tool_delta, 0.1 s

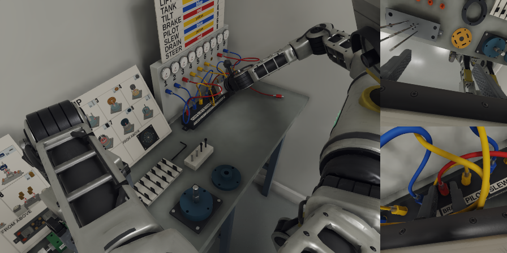R 81 661 976, -48 62 62, 79 1 61, 23. L -168 417 233, 0 100 0, 57 0 82, 110. Base. Camera 735, -3 67 74, 100 4 0

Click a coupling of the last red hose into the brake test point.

R500500476500499500503 L500500500 B500500500
